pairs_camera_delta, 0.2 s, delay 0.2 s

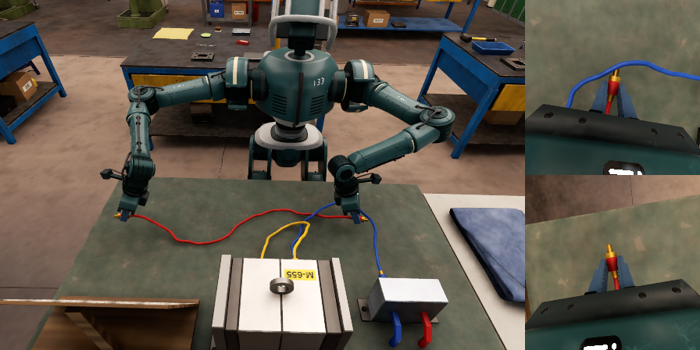R -434 125 935, -47 68 56, -8 -66 75, 18. L 302 136 950, 39 74 55, -19 65 -74, 18. Base. Camera 1639, 2 -74 -67

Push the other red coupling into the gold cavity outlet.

R: position x=+87 y=+5 z=-25 rotation rx=+0.3 ry=-12.7 rz=-11.1 grip=-18 | L: position x=+15 y=-9 z=-34 rotation rx=-0.2 ry=+9.2 rz=+8.7 grip=-18 | base forward=+0 left=+0 turn_left=+0.0
